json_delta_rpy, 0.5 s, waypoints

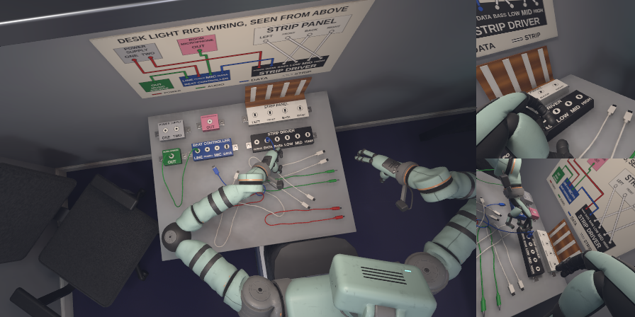R 419 -161 259, 0 1 -100, 83 56 0, 81, tips 13 -10 103, 18 89 104, 3 90 105. L 499 74 98, -13 -54 -83, -97 22 0, 14, tips 15 -21 90, 14 -58 91, 6 -36 60. Base. Camera 355 237 1150, 17 -1 -99, -14 -99 -2

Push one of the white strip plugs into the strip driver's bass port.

{"right": {"position": {"x": 1.4, "y": -6.2, "z": -4.2}, "rotation": {"roll": 0.0, "pitch": 0.1, "yaw": 0.9}, "thumb": {"thumb_x": -0.1, "thumb_y": 0.1, "thumb_z": 0.0}, "index": {"index_x": 0.0, "index_y": -0.1, "index_z": 0.0}, "middle": {"middle_x": -0.1, "middle_y": -0.1, "middle_z": 0.0}}, "left": {"position": {"x": -96.4, "y": -63.7, "z": -33.1}, "rotation": {"roll": -2.0, "pitch": 0.9, "yaw": -18.7}, "thumb": {"thumb_x": -0.2, "thumb_y": 0.0, "thumb_z": 0.0}, "index": {"index_x": -0.3, "index_y": 0.5, "index_z": -0.1}, "middle": {"middle_x": 0.0, "middle_y": -0.1, "middle_z": 2.6}}, "base": {"forward": 0.1, "left": -0.1, "turn_left": 0.0}}
